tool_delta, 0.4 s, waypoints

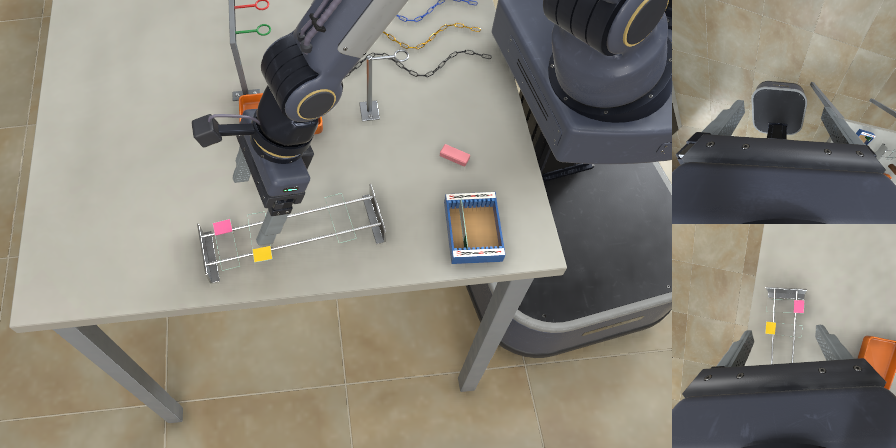R -138 758 430, -35 93 -14, -37 0 93, 88. L 576 601 292, 0 100 0, -96 0 -26, 110. Camera 867, -4 88 47, 100 4 0

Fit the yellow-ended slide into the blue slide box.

R497497512492505518500 L500500500500500500500
